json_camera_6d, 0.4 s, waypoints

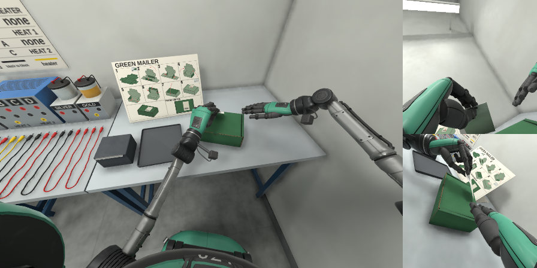R 268 -39 594, -12 59 80, -80 -53 27, 30, tips 55 104 74, 27 144 97, 4 153 102, -17 145 97, -40 123 85. L 58 -93 555, 52 -36 77, -6 89 45, 0, tips 15 -40 123, 24 -50 125, 6 -52 126, -10 -43 56, -22 -42 51. Base. Head 8 42. Camera 508, -2 -67 -75
{"right": {"position": [0.268, -0.039, 0.594], "rotation": [-0.583, 0.607, -0.541, -0.803, -0.531, 0.269], "gripper": 0.030, "thumb": [0.055, 0.104, 0.074], "index": [0.027, 0.144, 0.097], "middle": [0.004, 0.153, 0.102], "ring": [-0.017, 0.145, 0.097], "little": [-0.040, 0.123, 0.085]}, "left": {"position": [0.058, -0.093, 0.555], "rotation": [0.851, 0.278, -0.445, -0.055, 0.890, 0.452], "gripper": 0.000, "thumb": [0.015, -0.040, 0.123], "index": [0.024, -0.050, 0.125], "middle": [0.006, -0.052, 0.126], "ring": [-0.010, -0.043, 0.056], "little": [-0.022, -0.042, 0.051]}, "base": [0.000, 0.000, 0.000], "head": [0.140, 0.734]}

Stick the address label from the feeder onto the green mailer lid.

{"right": {"position": [0.268, -0.039, 0.595], "rotation": [-0.584, 0.606, -0.539, -0.802, -0.532, 0.271], "gripper": 0.029, "thumb": [0.056, 0.104, 0.074], "index": [0.027, 0.143, 0.097], "middle": [0.004, 0.153, 0.102], "ring": [-0.018, 0.145, 0.097], "little": [-0.040, 0.122, 0.086]}, "left": {"position": [0.088, -0.082, 0.562], "rotation": [0.849, 0.275, -0.451, -0.075, 0.908, 0.412], "gripper": 0.000, "thumb": [0.017, -0.051, 0.120], "index": [0.022, -0.044, 0.122], "middle": [0.006, -0.046, 0.123], "ring": [-0.010, -0.043, 0.055], "little": [-0.022, -0.042, 0.051]}, "base": [0.000, 0.000, 0.000], "head": [0.140, 0.734]}
